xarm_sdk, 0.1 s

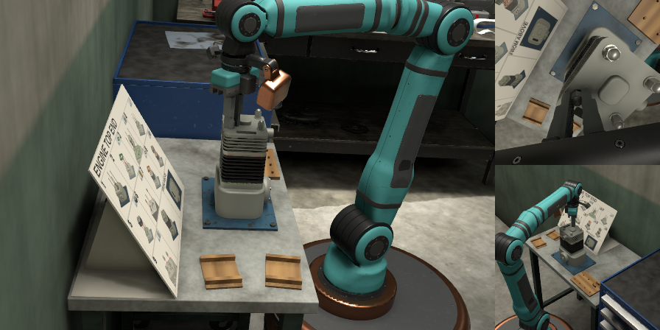R 475 131 229, 0 0 -100, -73 -69 0, 12. Camera 665 1305 728, -17 -88 -45, -98 15 9
arm.set_servo_cartesian([474.5, 131.1, 229.4, -179.8, 0.1, -46.7])
arm.set_gripper_position(93)

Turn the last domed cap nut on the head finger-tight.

arm.set_servo_cartesian([474.4, 130.9, 229.3, -179.9, 0.1, -79.3])
arm.set_gripper_position(1)
